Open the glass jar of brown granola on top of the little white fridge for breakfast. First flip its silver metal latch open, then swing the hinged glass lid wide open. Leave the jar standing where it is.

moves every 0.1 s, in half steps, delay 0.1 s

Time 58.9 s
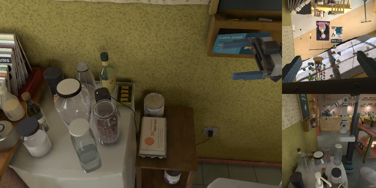C547 R564612386400510499502513401110e607560308

hold
R495506504506498498500
R488516510515494493500
R478530517526490488500
R470540523537486484500
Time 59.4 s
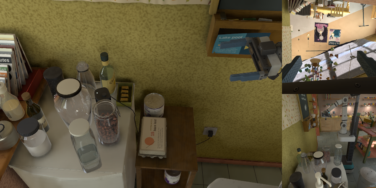C547 R561615388401515497507523403110e607560311

R464550526545480482500
R458556528551476480500
R455558528554474480500
R456558525554472483460
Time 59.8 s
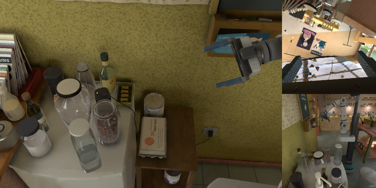C547 R552627394406531489528554421110e606561321

R456558525552470484460
R456556525552468484460
R455554521553468485460
R455554518552466487460
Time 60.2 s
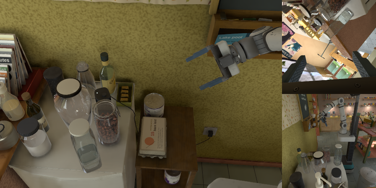C547 R543638399413546483548573452088e604562329

R453554519550464488460
R455552521549462489468
R453550519547460491500
R452550515549460492500
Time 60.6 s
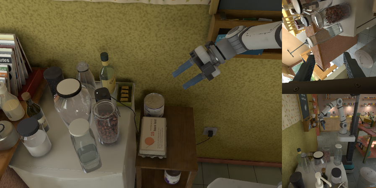C547 R531651403424561480562578503047e597566340

R451550514547460493500
R451548514546458492500
R451546514544456493500
R448544511546456495500
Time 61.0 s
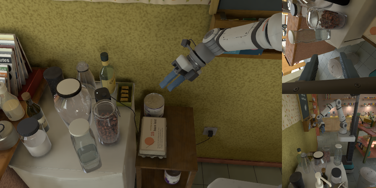C547 R522661406432571480559568544042e591569344

R447544509544456496500
R446542507544454496500
R444542509544454496500
R443540507541454496500
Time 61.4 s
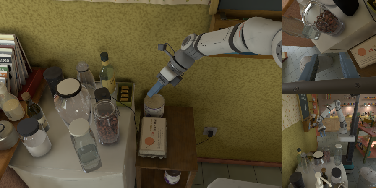C547 R508672408442580484535542584042e581574350

R442538503540452497500
R440538501540452497500
R446534499537456497500
R453526498531462499500
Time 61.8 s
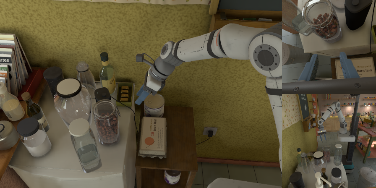C547 R496680408449585489502514599042e572578353

R465520499523472499500
R476514500517480498500
R486508499510488499500
hold
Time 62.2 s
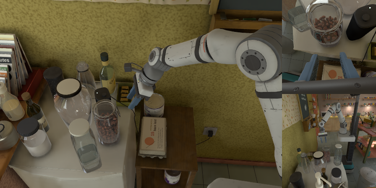C547 R490684408451587493485500599042e567581353

hold
hold
hold
R490510498500500506496
R478524496499500508500
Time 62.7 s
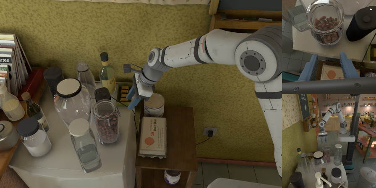C547 R490684408450586493485500599042e567581353

R468534493498502510500
R461536492498502513500
R464528492499500514500
R471520494499500511500
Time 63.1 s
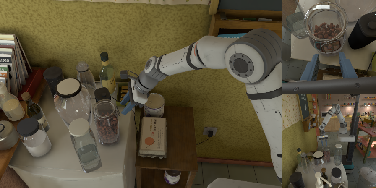C547 R481691406442581492486500599038e562586357

R479512497499500508500
R487506498
R494502500
hold
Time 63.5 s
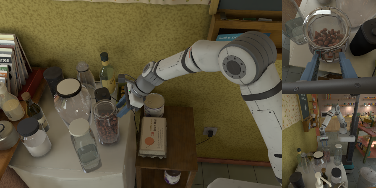C547 R478693406439579491486500599038e561587357

hold
R500498500500500500477
hold
hold
hold
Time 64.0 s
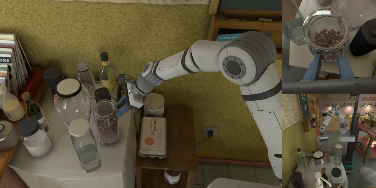C547 R478693406439579492486500599027e561587358

hold
hold
R502500499500500494500
R503500500502500487500
R503500500503500479500
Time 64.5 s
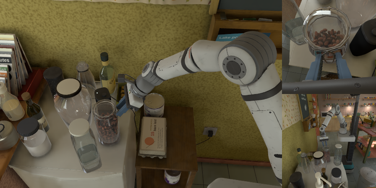C547 R478693406442581492486500599025e560587357

R503500500503500473500
R503500500504500468500
R503500500505500464500
R503498500505500464500
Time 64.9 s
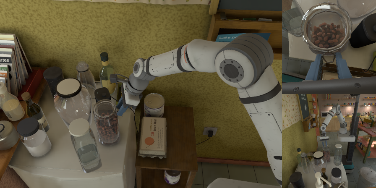C547 R479693406457590494486500599026e558588355

R504498502505500464500
R503498500505500466500
R503500500505500466500
R503498500504500468500
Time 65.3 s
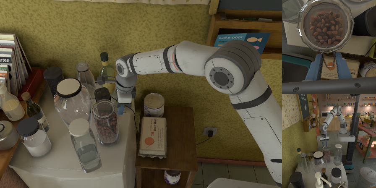C547 R480692406486599498486500599026e550592353

R503496500504500468500
R503496500505500469500
R502496499505500469500
R503494500504500468500
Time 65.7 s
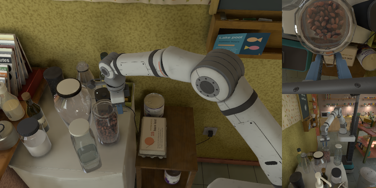C547 R481691406510600502486500599025e543599353

R502494499504500468500
R502494499505500469500
R502494499504500470500
R502496499503500476500
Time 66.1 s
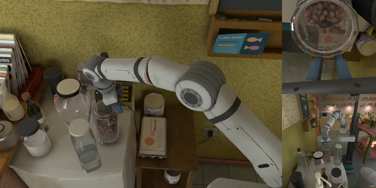C547 R482690406530595505486500599025e536606354

R502496499501500483500
R502498499501500492500
hold
hold
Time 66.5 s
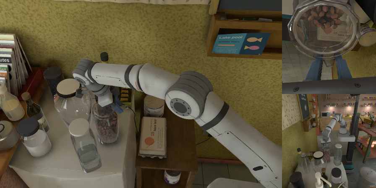C547 R482690406543590506487500599025e532613354

hold
hold
hold
R500498500500498500511
hold
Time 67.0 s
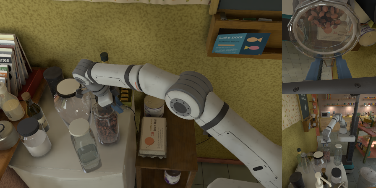C547 R482690406543590506486500599025e532613354

hold
hold
R499500498500500503540
R497498500499500511540
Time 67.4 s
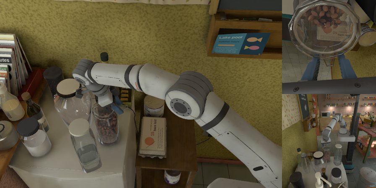C547 R482689406543590506486500599041e532613354

R496494498497500521540
R493490498495500531540
R489490499495500534537
R486492499495500536500
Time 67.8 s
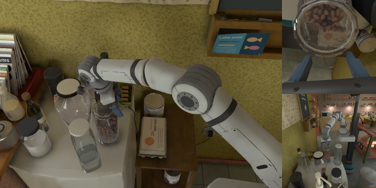C547 R481689406529595505486500599072e537606353

R483494496495500536500
R480494496495500536500
R479496497495500536500
R476498497496500535500
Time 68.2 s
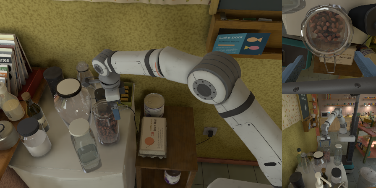C547 R476687405499600500486500599100e546595352

R475498498496500535500
R472500495495500536500
R469502495493500535500
R468502496495500534500
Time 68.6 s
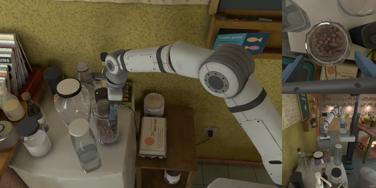C547 R470687405473596496486500599100e551591353

R470502496496500532500
R478500496498500525500
R486500499497500515500
hold
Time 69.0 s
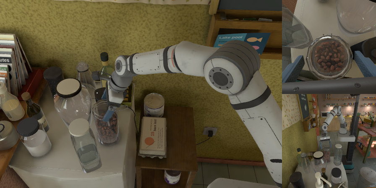C547 R465687404453588494486500599100e552590354

hold
hold
R499500498500500500483
R499500498
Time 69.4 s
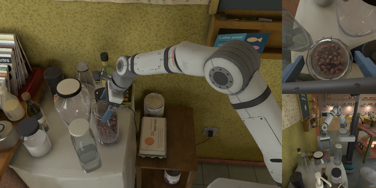C547 R464687404452588493486500599100e552591354

hold
hold
hold
hold
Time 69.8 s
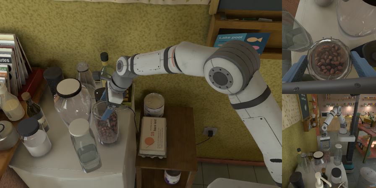C547 R464688404452588493486500599086e552591354

R500500500500500500496
hold
hold
R500492500500500500509
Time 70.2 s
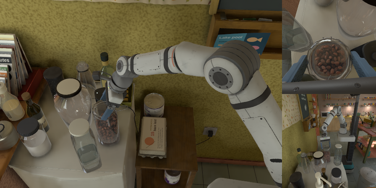C547 R464688404452588493486500599086e552591354

R497484500
R492476499
R490474498
R487474498501500502509
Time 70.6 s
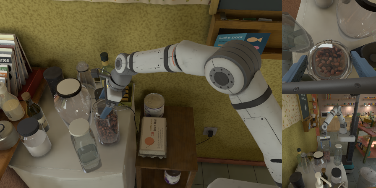C547 R463683404452588493486500599086e552590353

R485476497
R479480497
R476484497
R476488497499500496500
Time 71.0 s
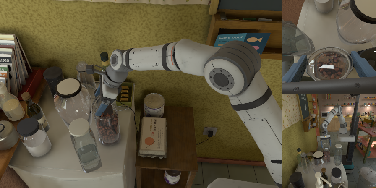C547 R459680403452587493486500599086e552590352

R478490496501500492500
R479496497503500482500
R479500497505500472500
R479504497503500473500
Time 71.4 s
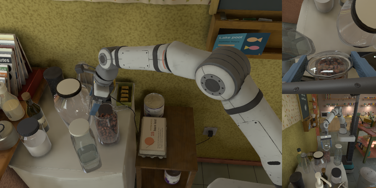C547 R454678402464593495486500599086e545595352

R479506497503500482500
R479508497502500490500
R476512497
R478514496
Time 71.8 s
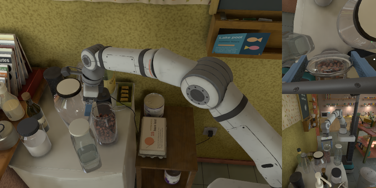C547 R450679402473596496486500599086e540601352

R482512497
R489510499
R492506499
hold
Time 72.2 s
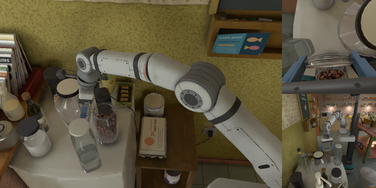C547 R446681401473596496486500599086e537605353

hold
hold
R500500500500500500514
hold
hold
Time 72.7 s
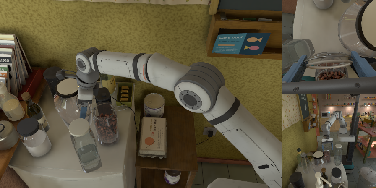C547 R446681401473596496486500599086e537605353

hold
hold
hold
R503496500
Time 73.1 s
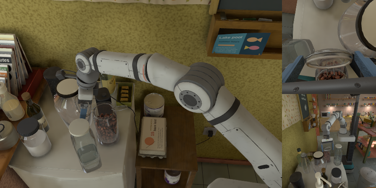C547 R446681401473596496486500599100e537605353

R514478501500500503500
R527458503500500506500
R542442506500500506500
R553438507498500507500
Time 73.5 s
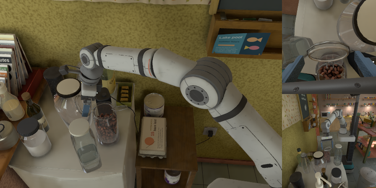C547 R451674402470595496486500599100e542598352

R562440507498500507500
R565444507500500506500
R553458507498500504500
R539472506498500504500
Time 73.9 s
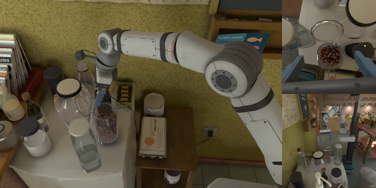C547 R464662404465594495486500599100e554586349

R521488503
R508496501
hold
hold
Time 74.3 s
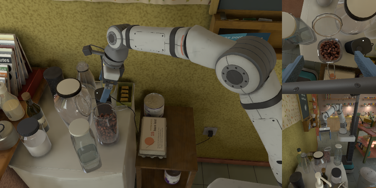C547 R467660404464593495486500599100e556584348

hold
hold
hold
hold
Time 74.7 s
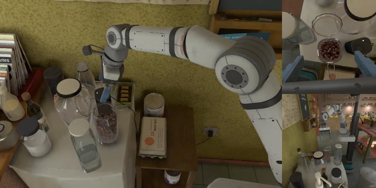C547 R467660404464593495486500599100e556584348

hold
hold
hold
hold
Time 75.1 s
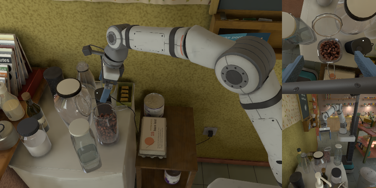C547 R467660404464593495486500599100e556584348

done
